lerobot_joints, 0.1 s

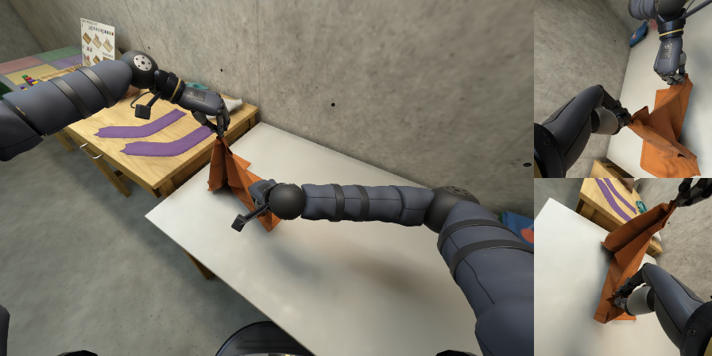R joints 64 26 -87 117 26 -76 63, 470 18 124, 12 -3 -99, 86 49 9, 0, tips 15 37 125, 21 52 126, 6 51 125, -13 47 122, -27 49 109. L joints 94 42 -91 78 130 -59 -70, 612 132 293, 20 -18 -96, 4 98 -17, 0, tips 13 -42 124, 22 -50 125, 5 -49 126, -13 -47 121, -28 -49 109. Torso joints 717. Base. Head 0 49. Camera 129 0 646, 66 0 -75, 0 -100 0
{"right_j1.pos": 63.8, "right_j2.pos": 25.7, "right_j3.pos": -87.2, "right_j4.pos": 116.9, "right_j5.pos": 25.8, "right_j6.pos": -76.4, "right_j7.pos": 62.7, "right_grip.pos": 0, "right_thumb_x.pos": 15.2, "right_thumb_y.pos": 37.0, "right_thumb_z.pos": 124.8, "right_index_x.pos": 21.3, "right_index_y.pos": 51.6, "right_index_z.pos": 126.1, "right_middle_x.pos": 5.8, "right_middle_y.pos": 51.4, "right_middle_z.pos": 125.3, "right_ring_x.pos": -12.7, "right_ring_y.pos": 47.2, "right_ring_z.pos": 122.0, "right_little_x.pos": -27.2, "right_little_y.pos": 48.9, "right_little_z.pos": 108.9, "left_j1.pos": 94.1, "left_j2.pos": 42.4, "left_j3.pos": -91.4, "left_j4.pos": 77.8, "left_j5.pos": 129.6, "left_j6.pos": -59.0, "left_j7.pos": -69.7, "left_grip.pos": 0, "left_thumb_x.pos": 12.8, "left_thumb_y.pos": -42.5, "left_thumb_z.pos": 124.1, "left_index_x.pos": 21.8, "left_index_y.pos": -49.6, "left_index_z.pos": 125.5, "left_middle_x.pos": 5.0, "left_middle_y.pos": -48.6, "left_middle_z.pos": 126.3, "left_ring_x.pos": -12.8, "left_ring_y.pos": -47.2, "left_ring_z.pos": 121.2, "left_little_x.pos": -28.0, "left_little_y.pos": -49.4, "left_little_z.pos": 109.1, "t1.pos": 716.9, "forward.pos": 0.0, "left.pos": 0.0, "turn_left.pos": 0.0, "pan.pos": 0.0, "tilt.pos": 48.7}

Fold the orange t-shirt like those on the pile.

{"right_j1.pos": 66.6, "right_j2.pos": 30.3, "right_j3.pos": -85.6, "right_j4.pos": 120.6, "right_j5.pos": 30.6, "right_j6.pos": -73.7, "right_j7.pos": 57.3, "right_grip.pos": 0, "right_thumb_x.pos": 20.6, "right_thumb_y.pos": 76.0, "right_thumb_z.pos": 104.1, "right_index_x.pos": 18.7, "right_index_y.pos": 28.5, "right_index_z.pos": 115.0, "right_middle_x.pos": 5.0, "right_middle_y.pos": 40.4, "right_middle_z.pos": 119.5, "right_ring_x.pos": -12.7, "right_ring_y.pos": 47.1, "right_ring_z.pos": 122.0, "right_little_x.pos": -27.5, "right_little_y.pos": 49.5, "right_little_z.pos": 108.9, "left_j1.pos": 94.9, "left_j2.pos": 43.2, "left_j3.pos": -90.8, "left_j4.pos": 78.7, "left_j5.pos": 130.0, "left_j6.pos": -59.8, "left_j7.pos": -68.4, "left_grip.pos": 0, "left_thumb_x.pos": 20.4, "left_thumb_y.pos": -79.1, "left_thumb_z.pos": 103.4, "left_index_x.pos": 18.3, "left_index_y.pos": -27.6, "left_index_z.pos": 115.0, "left_middle_x.pos": 4.7, "left_middle_y.pos": -36.4, "left_middle_z.pos": 119.7, "left_ring_x.pos": -12.8, "left_ring_y.pos": -47.0, "left_ring_z.pos": 121.1, "left_little_x.pos": -28.0, "left_little_y.pos": -49.4, "left_little_z.pos": 109.1, "t1.pos": 717.0, "forward.pos": 0.0, "left.pos": 0.0, "turn_left.pos": 0.0, "pan.pos": 0.0, "tilt.pos": 48.7}
